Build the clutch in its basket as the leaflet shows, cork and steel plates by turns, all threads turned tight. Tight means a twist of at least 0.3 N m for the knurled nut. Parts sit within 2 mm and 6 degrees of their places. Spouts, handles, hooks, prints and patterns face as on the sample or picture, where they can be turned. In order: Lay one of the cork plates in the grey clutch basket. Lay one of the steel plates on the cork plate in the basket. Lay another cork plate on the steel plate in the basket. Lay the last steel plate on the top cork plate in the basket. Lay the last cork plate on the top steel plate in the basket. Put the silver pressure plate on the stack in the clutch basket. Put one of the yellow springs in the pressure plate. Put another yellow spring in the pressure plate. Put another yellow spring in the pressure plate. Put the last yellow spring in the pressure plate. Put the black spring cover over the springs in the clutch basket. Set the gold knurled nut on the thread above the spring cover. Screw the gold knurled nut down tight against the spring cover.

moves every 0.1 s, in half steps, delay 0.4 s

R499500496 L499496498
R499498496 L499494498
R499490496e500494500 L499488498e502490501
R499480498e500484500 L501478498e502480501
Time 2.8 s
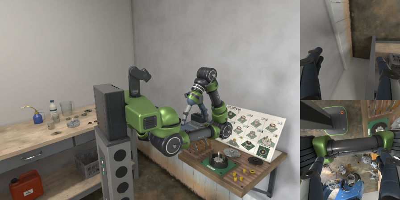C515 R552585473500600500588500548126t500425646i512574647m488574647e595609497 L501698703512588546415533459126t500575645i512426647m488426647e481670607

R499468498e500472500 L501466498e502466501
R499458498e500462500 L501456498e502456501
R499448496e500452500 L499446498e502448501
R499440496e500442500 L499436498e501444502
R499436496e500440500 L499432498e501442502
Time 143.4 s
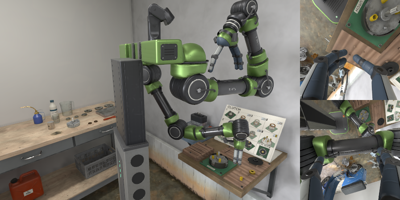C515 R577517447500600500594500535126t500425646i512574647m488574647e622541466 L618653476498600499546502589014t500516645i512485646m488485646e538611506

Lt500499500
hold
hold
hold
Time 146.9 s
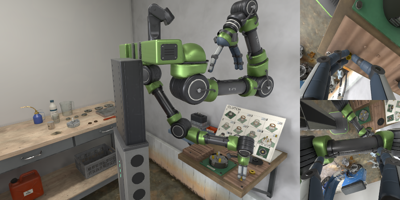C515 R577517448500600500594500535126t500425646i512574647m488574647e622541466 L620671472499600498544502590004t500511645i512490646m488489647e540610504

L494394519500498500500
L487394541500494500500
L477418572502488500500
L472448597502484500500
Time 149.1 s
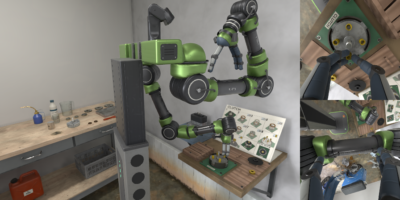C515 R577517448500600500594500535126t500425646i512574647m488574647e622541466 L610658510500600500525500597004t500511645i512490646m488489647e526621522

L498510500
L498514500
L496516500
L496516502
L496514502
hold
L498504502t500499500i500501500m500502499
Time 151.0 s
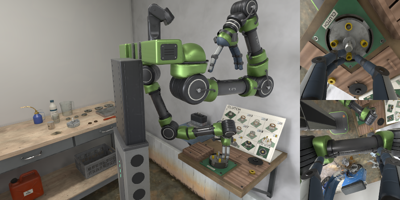C515 R577517448500600500594500535126t500425646i512574647m488574647e622541466 L610662510500600500525500597023t500520645i512481646m488480647e526621522

L498464500t500505500i500496500m500495500
L506434501500502498500t500513500i500487500m500487500
L518418502500506498500t500520500i500480500m500480500
L552432502500518500500t500525500i500475500m500475500
L584460504500530502500t500525500i500475500m500475500
L610484503500540502500
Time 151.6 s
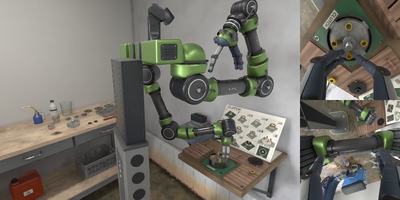C515 R577517448500600500594500535126t500425646i512574647m488574647e622541466 L610659510500600500525500597030t500524645i512477647m488477647e526621522

L620494504498544500500
L622496505498546498500
L622498507498546498500
L622500507498546498500
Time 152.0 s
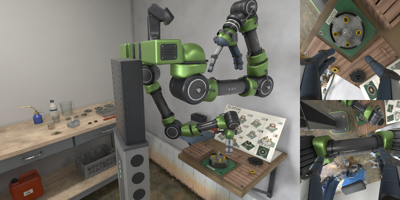C515 R576517448500600500594500535126t500425646i512574647m488574647e622541466 L619649510500600500535500594087t500553646i512449647m488449647e536616520

L618504504498544498500
L608522505498540498500
L592542503498534498500
L564568504498524498500
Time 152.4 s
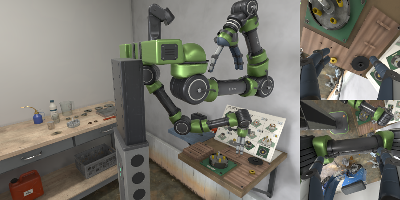C515 R577517448500600500594500535126t500425646i512574647m488574647e622541466 L637649511499600499555501583098t500558646i512444647m488444647e546610519

L538582503498514498500
L514578500
L502562500
L496538500
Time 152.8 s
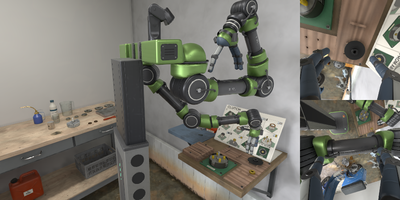C515 R577517448500600500594500535126t500425646i512574647m488574647e622541466 L656652512498600499573502568098t500558646i512443647m488444647e559600519

hold
hold
hold
hold
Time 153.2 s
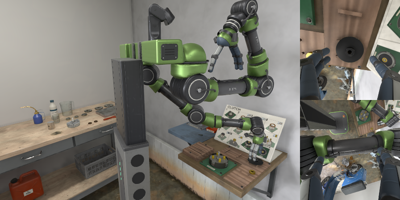C515 R577517448500600500594500535126t500425646i512574647m488574647e622540466 L661664512498600499577502564098t500558646i512443647m488444647e565594519

hold
hold
hold
hold
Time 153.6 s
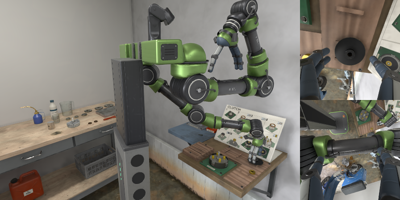C515 R577517448500600500594500535126t500425646i512574647m488574647e622541466 L661667512499600499577502564098t500558646i512443647m488444647e565594519

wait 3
L496496503
hold
hold
L498498502
hold
hold
L496506500500502500500
L496514500
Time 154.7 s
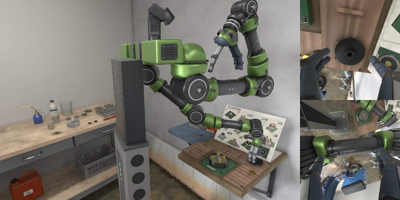C515 R577517448500600500594500535126t500425646i512574647m488574647e622541466 L661667512499600499577502564098t500558646i512443647m488444647e564594519

L494522499500502502500
L496526502
L496524500500502500500
L496522502
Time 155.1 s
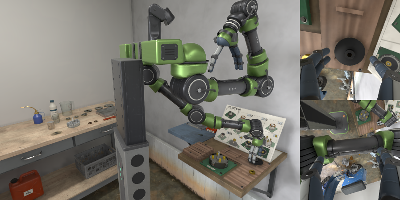C515 R577517448500600500594500535126t500425646i512574647m488574647e622541466 L661668512499600499577502563098t500558646i512443647m488444647e565594519

hold
hold
L496500502
Lt500496500i500504500m500503500
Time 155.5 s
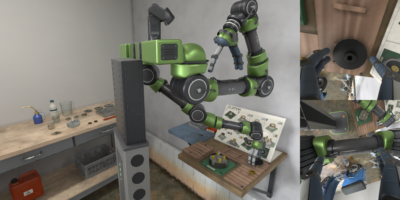C515 R577517448500600500594500535126t500425646i512574647m488574647e622541466 L661673512498600499578502562098t500558646i512443647m488444647e566592519

Lt500495500m500504500
Lt500495500i500505500
Lt500495500i500505500m500505500
Lt500494500i500505500m500505500
Lt500494500i500505500m500505500
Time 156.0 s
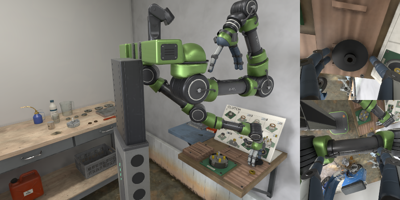C515 R577517448500600500594500535126t500425646i512574647m488574647e622541466 L661673512498600499578502562094t500556645i512445647m488445647e567591518

Lt500494500i500505500m500505500
Lt500499500i500505500m500505500
Li500501500m500505500
Lt500494500i500504500m500504500
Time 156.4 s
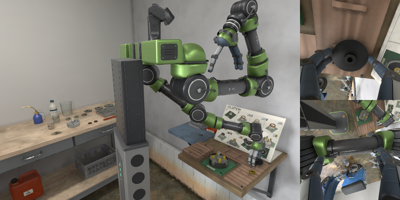C515 R577517448500600500594500535126t500425646i512574647m488574647e622541466 L661673512498600499578502562084t500551645i512450646m488450646e567591518

Lt500484500i500510500m500510500
Lt500475498i500517500m500516500
Lt500474497i500518499m500517499
Lt500473497i500519499m500518499
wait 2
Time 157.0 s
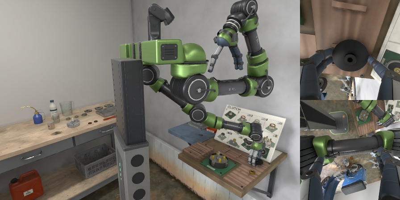C515 R577517448500600500594500535126t500425646i512574647m488574647e622541466 L661673512498600499578502562081t500550645i512452646m488452646e567591519

L492486499
L490470499
L482442498
L472416499t500477495i500520497m500520497
L446404499t500483496i500518497m500519497
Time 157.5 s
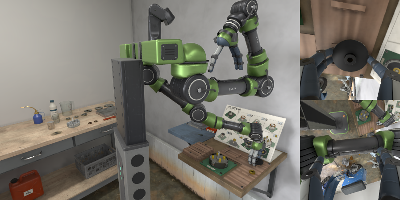C515 R577517448500600500594500535126t500425646i512574647m488574647e622540466 L661673512498600499578502562080t500549645i512453646m488453646e567591519

L425404501t500486496i500516497m500517497
L434434500t500489498i500513498m500513498
L458464501t500491498i500510498m500510498
Lt500512507i500493504m500493504
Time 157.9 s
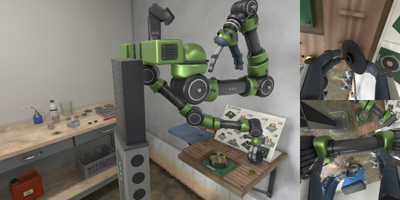C515 R577517447500600500594500535126t500425646i512574647m488574647e622540465 L659664511499600499578502562030t500521641i512474645m488473645e562597519

Lt500508507i500496504m500496504
Li500497504m500498504
Lt500499501i500502501m500502501
Lt500496500i500504500m500504500
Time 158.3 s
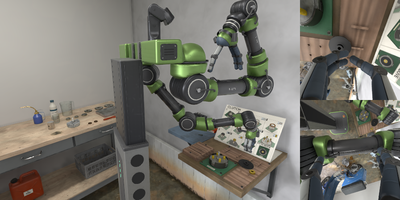C515 R576517448500600500594500535126t500425646i512574647m488574647e622541465 L649654511499600499578502562001t500507639i512489642m488489642e552606520

Lt500496500i500505500m500505500
Lt500496500i500505500m500505500
Lt500496500i500505500m500505500
Lt500496500i500505500m500505500
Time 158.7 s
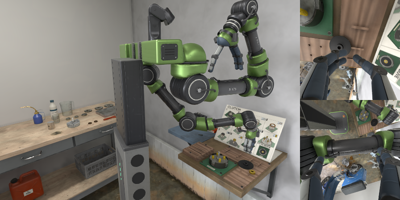C515 R577517448500600500594500535126t500425646i512574647m488574647e622541466 L649654511498600499578502562013t500515645i512485647m488485647e552606520

Lt500496500i500505500m500505500
Lt500502502i500499502m500499502
Lt500520507i500480506m500480506
Lt500540506i500457505m500457505
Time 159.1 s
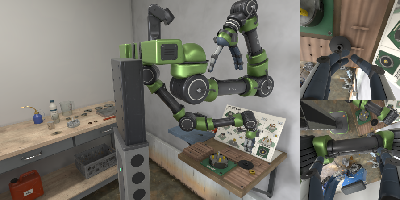C515 R577517448500600500594500535126t500425646i512574647m488574647e622541466 L649654511498600499578502562001t500510645i512491647m488491647e552606521

Lt500553501i500449501m500442499
Lt500545495i500455495
Lt500529493i500471493m500472493
Lt500514495i500484495
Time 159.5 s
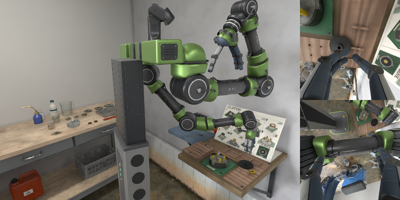C515 R577517448500600500594500535126t500425646i512574647m488574647e622541466 L649654511498600499578502562037t500528652i512474653m488474653e552606521

hold
Lt500502499i500499499m500499499
L496500500t500491500i500509500m500509500
Lt500488500i500512500m500512500
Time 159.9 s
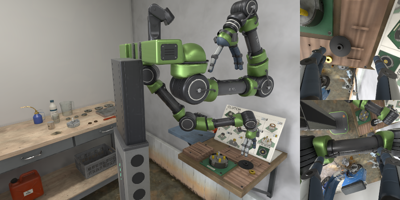C515 R577517448500600500594500535126t500425646i512574647m488574647e622541466 L649654511498600499578502562126t500573646i512429647m488429647e552606521

L494504497t500489500i500511500m500511500
L494506497500500498500t500490499i500510499m500511499
L492508497t500490500i500511500m500511500
L490508497t500489500i500511500m500512500
L491508495502500498500t500489500i500512499m500512498
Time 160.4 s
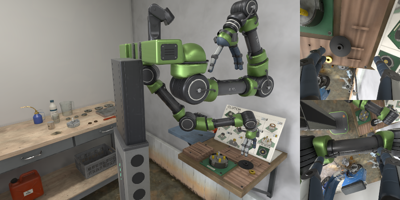C515 R577517448500600500594500535126t500425646i512574647m488574647e622541466 L649654511498600499578502562114t500567646i512435647m488436647e552606520

L491510495t500489497i500511495m500512493
L491510495502500498500t500489492i500512489m500513487
L491510495t500488486i500513486m500512487
L493510495500500496500t500488487i500511489m500511491
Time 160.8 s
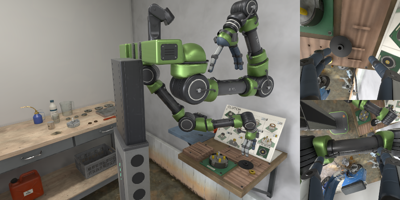C515 R577517448500600500594500535126t500425646i512574647m488574647e622541466 L648655511499600499578501562085t500552646i512450647m488451647e551607520

L493510495t500489491i500509494m500503496
L491510495t500496496i500502498m500502498
L491510495502500498500t500498499i500503500m500503500
L491508495t500498499i500501499m500502499
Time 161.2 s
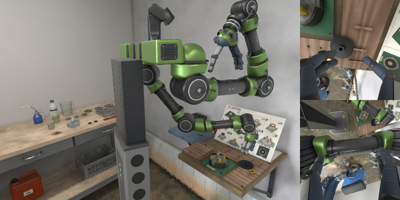C515 R577517448500600500594500535126t500425646i512574647m488574647e622541466 L647657510500600500578500562056t500539638i512465637m488467635e550608520

L493508495t500494498i500504499m500504499
L493508495500500498500t500498499i500502499m500502499
L493510495t500495498i500505499m500505499
L491510495500500496500t500501502i500499501m500500501
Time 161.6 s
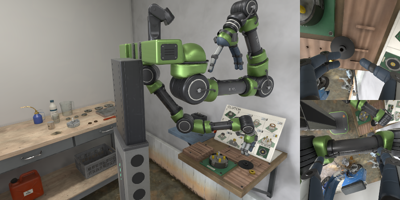C515 R577517448500600500594500535126t500425646i512574647m488574647e622541466 L646659509501600501578499562040t500530630i512473631m488472631e548609519

L491510495t500501502
L491510495m500498501
L491510495502500498500t500501500i500499500
L493510495
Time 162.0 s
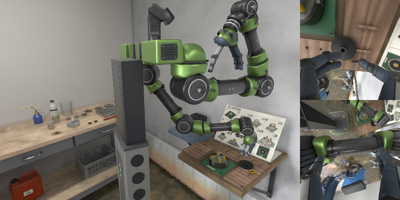C515 R577517448500600500594500535126t500425646i512574647m488574647e622541466 L646661508502600501578498562032t500525628i512476630m488476630e547610519

L493510495
L493508495500498498500
L491508495
L491510495500500498500
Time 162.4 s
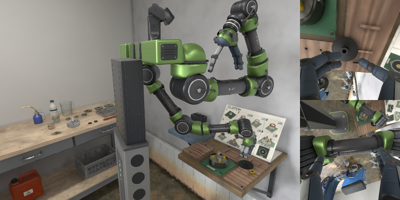C515 R577517448500600500594500535126t500425646i512574647m488574647e622541466 L644663507504600502578496562036t500527630i512474631m488475631e545611519

L491510495502500498500
L491510495502500498500
L491510495
L492510497500500498500
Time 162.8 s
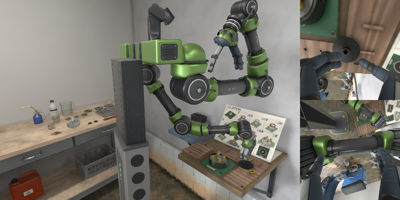C515 R577517448500600500594500535126t500425646i512574647m488574647e622541466 L644665506504600502578495563036t500527629i512474631m488474631e544611519

L492508497500500496500
L492508497
L495506495
hold
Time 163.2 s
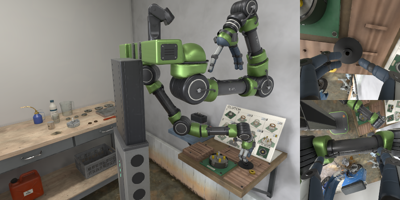C515 R577517448500600500594500535126t500425646i512574647m488574647e622541466 L643666505505600503578494563036t500527629i512474631m488474631e543612518

L496500500
hold
hold
hold
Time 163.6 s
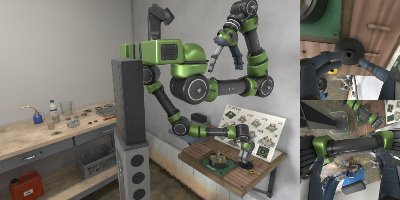C515 R577517448500600500594500535126t500425646i512574647m488574647e622541466 L642668504507600504578493563036t500527629i512474631m488474631e542613518

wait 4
L500510500502500500500t500499500
L500522500t500497499i500502499m500502499
L500532502504500502500t500497500i500503500m500503500
L500532502t500498499i500502499m500502499
L500526502t500499500i500501500m500501500
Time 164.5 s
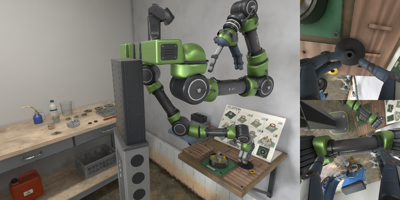C515 R577517448500600500594500535126t500425646i512574647m488574647e622541466 L642668504507600504578493563036t500527629i512474631m488474631e542613518

L500520502t500498500i500501500m500501500
Lt500501501i500499501m500499501
L498504502t500500501i500500501m500500501
Lt500501501
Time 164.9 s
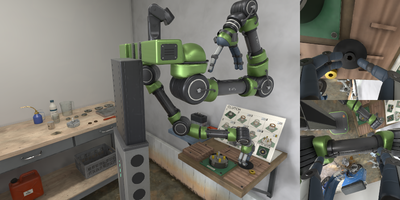C515 R577517448500600500594500535126t500425646i512574647m488574647e622541466 L642673504505600505578492563031t500524629i512477630m488477630e543612517

Lt500497501i500504500m500504500
Lt500496501i500505500m500505500
Lt500496501i500505500m500505500
Lt500496501i500501500m500505500
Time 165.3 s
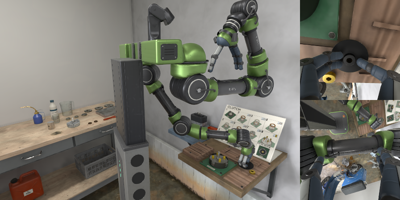C515 R576517448500600500594500535126t500425646i512574647m488574647e622541466 L642675504506600505578492563030t500523629i512476631m488476631e544612517

Lt500495500m500500499
Lt500500501i500501499m500501499
Lt500499498i500504498m500503498
Lt500497498i500506498m500506498
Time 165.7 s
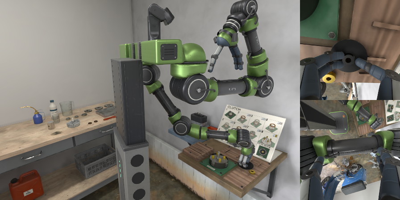C515 R577517448500600500594500535126t500425646i512574647m488574647e622541466 L642675504506600505578492563023t500520629i512479631m488480631e544612517

Lt500494497i500507498m500507498
hold
Li500505498
hold
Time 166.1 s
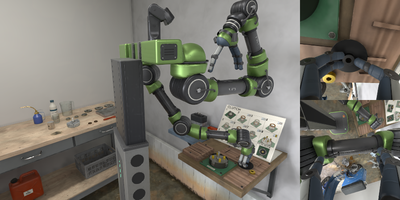C515 R577517448500600500594500535126t500425646i512574647m488574647e622541466 L642675504506600505578492563019t500518628i512481630m488482630e544612517

hold
L498494502
L498486502
L496478502
L494468501
L490450503t500496499i500506498m500506498
L486430502
L477414505t500495498
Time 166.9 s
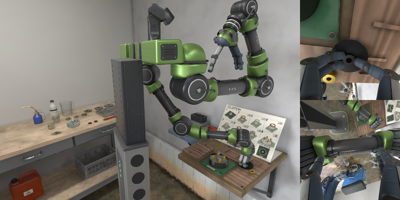C515 R577517448500600500594500535126t500425646i512574647m488574647e622541466 L642674504505600505578492563016t500516628i512482630m488483631e543612518

L467408506t500493497
L446420510498500502500
L428440513498500504500
L412466516495500505500
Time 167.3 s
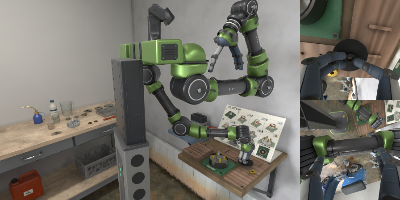C515 R577517448500600500594500535126t500425646i512574647m488574647e622541466 L641666505506600505578492563015t500516629i512484630m488485631e541613518

L403486519495500505500
L397498518493500507500
L397502518
L397502518493500507500
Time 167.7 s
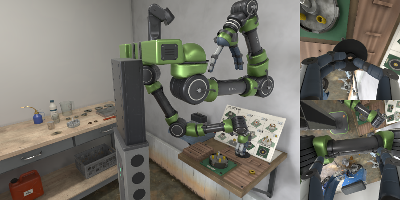C515 R577517448500600500594500535126t500425646i512574647m488574647e622541465 L632654506505600504578494563015t500516629i512483631m488484631e534617520

L401502518
L418500514495500505500
L438500513498500504500
L463500506
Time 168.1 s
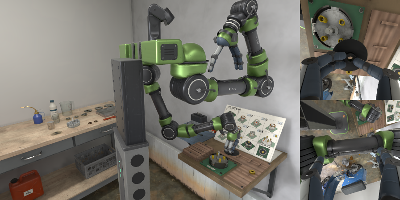C515 R577517448500600500594500535126t500425646i512574647m488574647e622541465 L618653508502600501578497563015t500516629i512483631m488484631e524622524

hold
hold
hold
L498500502
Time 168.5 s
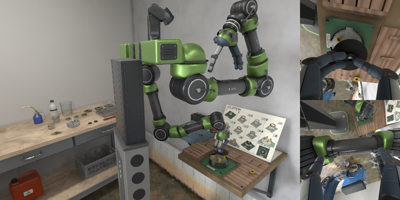C515 R576517448500600500594500535126t500425646i512574647m488574647e622541465 L603653511500600498578501563015t500516629i512483630m488484631e512625528

hold
hold
hold
hold
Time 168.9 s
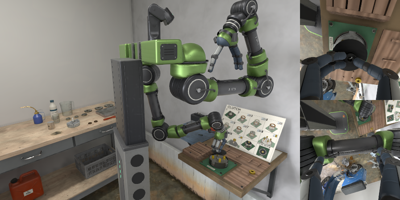C515 R577517448500600500594500535126t500425646i512574647m488574647e622541466 L602654511499600498578502563015t500516629i512483631m488484631e511625528

L498500500502500496500
L496500500507500495500
L496500498509500491500
L496500498511500489500
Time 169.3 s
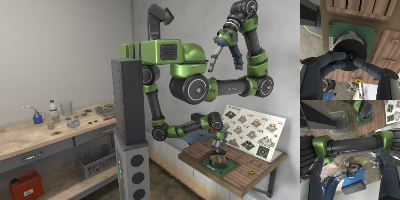C515 R577517448500600500594500535126t500425646i512574647m488574647e622541466 L602654511499600498578502563015t500516629i512483631m488484631e511625528

L496504498509500491500
L496506500507500493500
L496508500
L496508500
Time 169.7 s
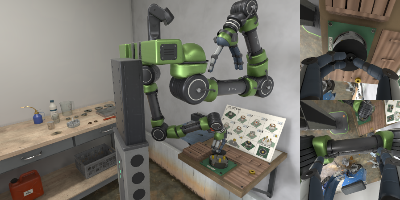C515 R577517448500600500594500535126t500425646i512574647m488574647e622541466 L602654511501600501578498563015t500516629i512483631m488484631e510626528

L498506500
hold
hold
hold
